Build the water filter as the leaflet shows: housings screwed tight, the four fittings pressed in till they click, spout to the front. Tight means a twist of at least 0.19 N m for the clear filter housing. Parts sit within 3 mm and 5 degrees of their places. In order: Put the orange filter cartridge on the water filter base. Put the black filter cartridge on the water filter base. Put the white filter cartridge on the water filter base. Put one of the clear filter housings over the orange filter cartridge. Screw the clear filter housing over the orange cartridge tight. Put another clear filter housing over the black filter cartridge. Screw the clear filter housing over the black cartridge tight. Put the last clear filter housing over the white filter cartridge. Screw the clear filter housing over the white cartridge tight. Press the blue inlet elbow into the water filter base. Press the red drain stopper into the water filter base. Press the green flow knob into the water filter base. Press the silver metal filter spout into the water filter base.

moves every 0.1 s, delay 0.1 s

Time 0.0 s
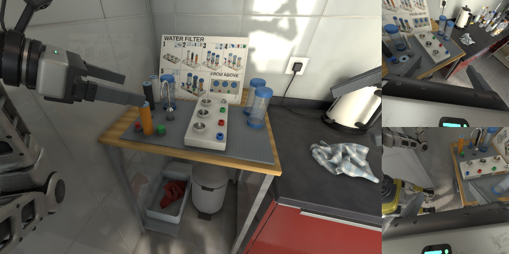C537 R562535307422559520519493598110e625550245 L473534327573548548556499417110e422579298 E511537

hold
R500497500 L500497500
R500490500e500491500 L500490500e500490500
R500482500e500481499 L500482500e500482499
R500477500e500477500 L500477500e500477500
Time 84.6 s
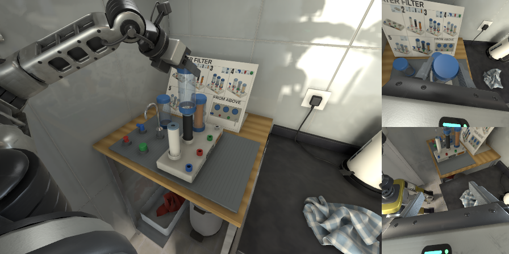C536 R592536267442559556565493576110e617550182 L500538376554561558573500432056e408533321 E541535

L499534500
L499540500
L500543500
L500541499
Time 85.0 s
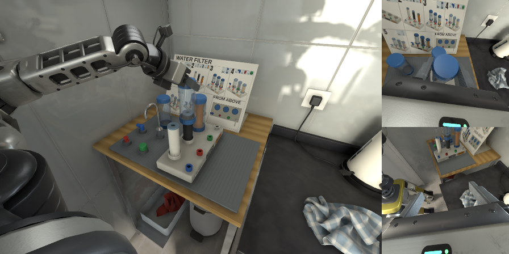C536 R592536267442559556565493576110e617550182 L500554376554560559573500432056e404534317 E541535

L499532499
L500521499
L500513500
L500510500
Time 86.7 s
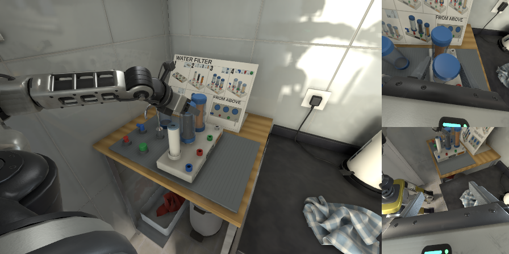C536 R592536267442559556565493576110e617550182 L500570376551566555573501432068e406535319 E541535

L499502499488500512500
L499502499487500512500
Re500500500 L499502498487500512500e520500517
L499502498487500512500
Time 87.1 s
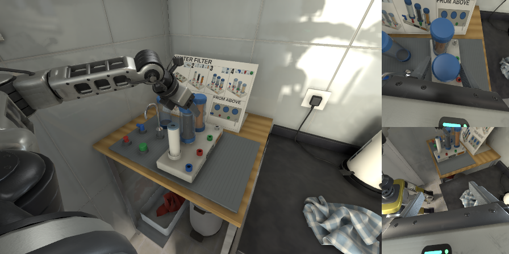C536 R592536267442559556565492576110e617550182 L500571375539582542573500432068e413536326 E541535

L498501499487499512500
L498502498487499512500
L498501498488500512500
L498500498488500512500
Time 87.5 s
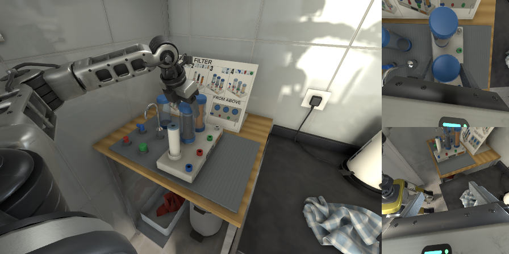C536 R592536267442559556565493576110e617550182 L499572374522594524573500432068e423536333 E541535

L499500498487500512500
L499500498487500512500
L498500499489500510500
L499500499493500507500
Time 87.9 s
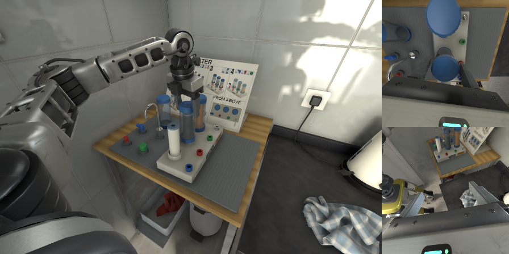C536 R592536267442559556565493576110e616550182 L498572373505600506573500432068e434535338 E541535

L499500499496500505500
hold
hold
hold
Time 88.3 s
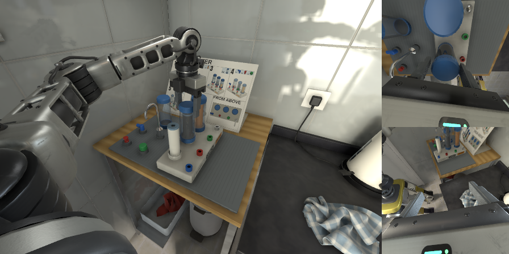C536 R592536267442559556565493576110e617550182 L498572373499600500573501432068e437535339 E541535

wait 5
L500500500500500500482
hold
hold
hold
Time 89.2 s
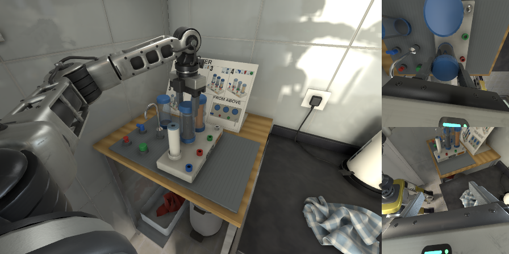C536 R592536267442559556565493576110e617550182 L498572373500600500573501432056e437535339 E541535

L500501501500504500500
L500501501500523500500
L500501500500543500500
L500501500500552500500
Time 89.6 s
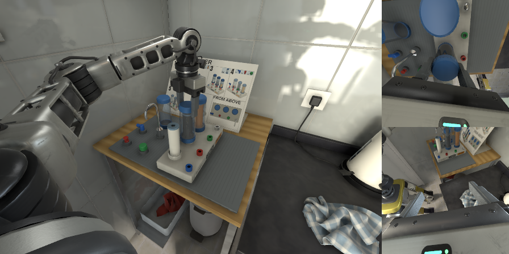C536 R592536267442559556565492576110e617550182 L498572373500600500555501417056e437535339 E541535

L500501501500554500500
L500501501500555500500e500498501
L500501501500555500500
L500501501500555500500
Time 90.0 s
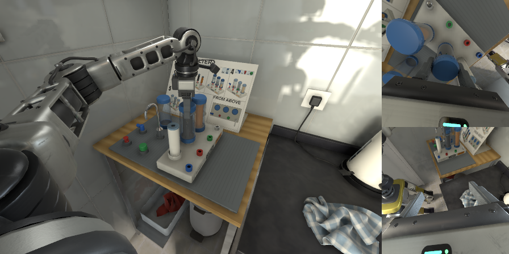C536 R592536267442559556565492576110e616551182 L498573373500600500478500403056e437535339 E541535

L500501501500555500500
L500501501500555500500
L500501501500554500500
L500501501500554500500
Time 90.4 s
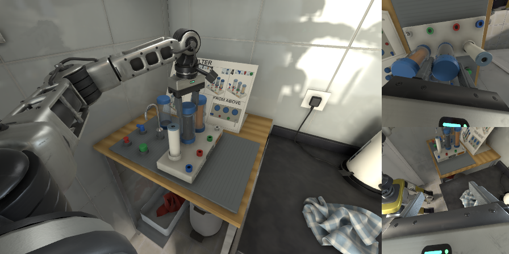C536 R592536267442559556565492576110e616551182 L498573373500600500413500450056e437536339 E541535

L500501501500555501500
Re500501500 L500501501500555501500e500497500
L500501501500555500500
L500501501500555500500
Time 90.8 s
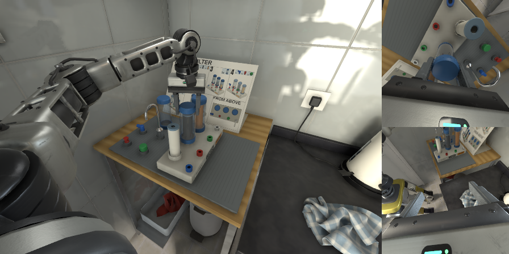C536 R592536267442559556565492576110e616551182 L498573373500600500404500529056e437535339 E541535

L500501501500551500500
L501501501501532500500
hold
L501501501500502500500
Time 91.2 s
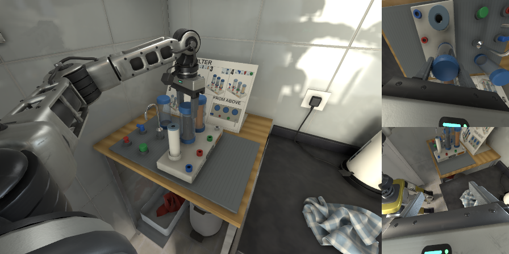C536 R592536267442559556565492576110e616551182 L498573373500600500437500577056e437535339 E541535

hold
hold
L500500500
hold
hold
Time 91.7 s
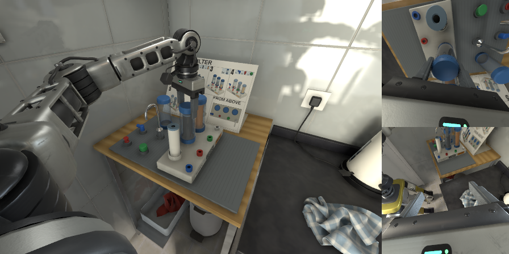C536 R592536267442559556565493576110e616551182 L498573373500600500437500578056e437535339 E541535

hold
L500500501500500500512
hold
hold
hold
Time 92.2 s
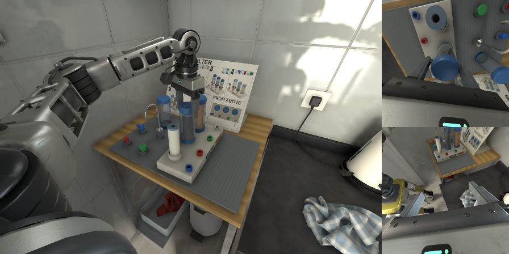C536 R592536267442559556565493576110e616551182 L498573373500600500437500578068e437535339 E541535

L500500499500498500500
L501500500500481500500
L501500500500459500500
L500501500500448500500
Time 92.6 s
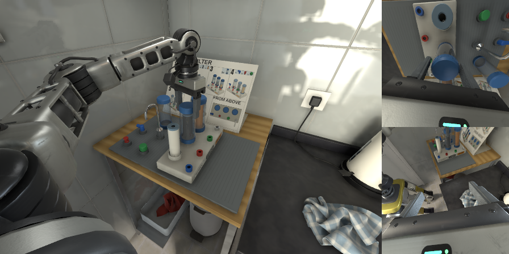C536 R592536267442559556565493576110e616551182 L498573373500600500417500556068e437535339 E541535

L500501500500445500500
L500500500500445500500
L500500500500445500500
L500500500500445500500
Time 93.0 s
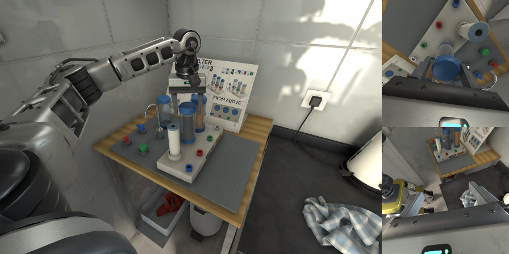C536 R592536267442559556565493576110e616551182 L498573373500600500403500477068e437536339 E541535

L500500500500444500500
L500500500500444500500e499497501
L500500500500445500500
L499500500500445500500
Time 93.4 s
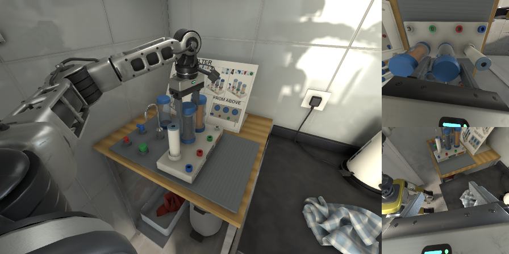C536 R592536267442559556565493576110e616551182 L498573373500600500451500413068e437536339 E541535

L500500500500445500500
L500500500500445500500
L500500500500445500500
L500500500500444500500
